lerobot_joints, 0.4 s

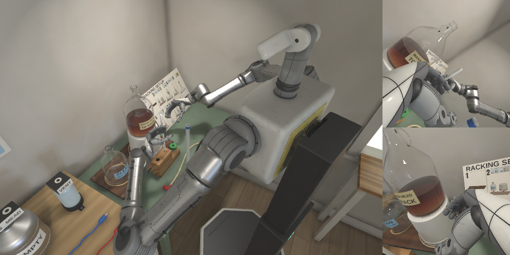R joints 56 44 -86 93 41 -11 93, 649 -3 225, -23 71 -66, 97 25 -6, 62, tips 12 12 134, 25 90 135, 6 91 135, -11 91 132. L joints 3 55 -23 118 135 -24 9, 487 156 328, -13 -99 2, -99 13 6, 48, tips 13 -19 134, 24 -82 135, 6 -83 135, -11 -86 131. Torso joints 831. Base. Camera -186 598 1107, 54 -49 -69, -67 -74 0
{"right_j1.pos": 56.2, "right_j2.pos": 43.7, "right_j3.pos": -85.8, "right_j4.pos": 93.4, "right_j5.pos": 40.7, "right_j6.pos": -10.8, "right_j7.pos": 92.7, "right_grip.pos": 60, "right_thumb_x.pos": 12.3, "right_thumb_y.pos": 12.3, "right_thumb_z.pos": 133.9, "right_index_x.pos": 24.5, "right_index_y.pos": 90.1, "right_index_z.pos": 135.3, "right_middle_x.pos": 6.4, "right_middle_y.pos": 90.6, "right_middle_z.pos": 135.3, "right_ring_x.pos": -11.1, "right_ring_y.pos": 91.4, "right_ring_z.pos": 131.7, "left_j1.pos": 3.3, "left_j2.pos": 55.0, "left_j3.pos": -23.3, "left_j4.pos": 118.0, "left_j5.pos": 134.8, "left_j6.pos": -23.9, "left_j7.pos": 9.5, "left_grip.pos": 46, "left_thumb_x.pos": 13.4, "left_thumb_y.pos": -18.9, "left_thumb_z.pos": 133.8, "left_index_x.pos": 24.4, "left_index_y.pos": -82.2, "left_index_z.pos": 135.4, "left_middle_x.pos": 6.0, "left_middle_y.pos": -83.5, "left_middle_z.pos": 135.0, "left_ring_x.pos": -11.0, "left_ring_y.pos": -85.8, "left_ring_z.pos": 131.0, "t1.pos": 831.1, "forward.pos": 0.0, "left.pos": 0.0, "turn_left.pos": 0.0}

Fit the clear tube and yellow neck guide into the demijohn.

{"right_j1.pos": 47.4, "right_j2.pos": 42.5, "right_j3.pos": -82.6, "right_j4.pos": 101.0, "right_j5.pos": 22.7, "right_j6.pos": -30.7, "right_j7.pos": 91.9, "right_grip.pos": 61, "right_thumb_x.pos": 12.0, "right_thumb_y.pos": 11.1, "right_thumb_z.pos": 133.8, "right_index_x.pos": 24.5, "right_index_y.pos": 90.6, "right_index_z.pos": 135.3, "right_middle_x.pos": 6.3, "right_middle_y.pos": 90.9, "right_middle_z.pos": 135.4, "right_ring_x.pos": -11.1, "right_ring_y.pos": 91.2, "right_ring_z.pos": 131.7, "left_j1.pos": 5.8, "left_j2.pos": 52.8, "left_j3.pos": -27.6, "left_j4.pos": 120.6, "left_j5.pos": 131.2, "left_j6.pos": -26.4, "left_j7.pos": 8.1, "left_grip.pos": 49, "left_thumb_x.pos": 13.4, "left_thumb_y.pos": -16.9, "left_thumb_z.pos": 133.8, "left_index_x.pos": 24.4, "left_index_y.pos": -84.2, "left_index_z.pos": 135.4, "left_middle_x.pos": 6.0, "left_middle_y.pos": -84.3, "left_middle_z.pos": 135.6, "left_ring_x.pos": -11.1, "left_ring_y.pos": -85.8, "left_ring_z.pos": 130.9, "t1.pos": 831.1, "forward.pos": 0.0, "left.pos": -0.1, "turn_left.pos": 0.0}
